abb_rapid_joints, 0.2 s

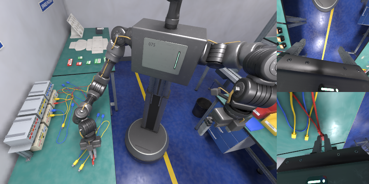R joints 21 20 -16 79 -57 -50 41, 572 -234 54, 38 25 -89, -53 85 0, 10. L joints 133 44 -118 133 -73 24 -157, 402 293 451, 0 0 -100, -48 88 0, 110. Torso joints 927. Camera 735 75 883, -67 -21 -71, -35 93 5
T_ROB_R: MoveAbsJ [21.3,20.4,-16.2,79.1,-57.3,-50.5,41.1], vmax, fine, tool0;
T_ROB_R: g_MoveTo 9.8;
T_ROB_L: MoveAbsJ [133.1,44.4,-117.7,132.6,-72.7,24.5,-156.7], vmax, fine, tool0;
T_ROB_L: g_MoveTo 110.0;
Set_torso [927.4];

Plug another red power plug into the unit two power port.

T_ROB_R: MoveAbsJ [18.8,21.5,-11.1,82.8,-53.3,-57.1,50.8], vmax, fine, tool0;
T_ROB_R: g_MoveTo 0.0;
T_ROB_L: MoveAbsJ [133.1,44.4,-117.7,132.6,-72.8,24.4,-156.8], vmax, fine, tool0;
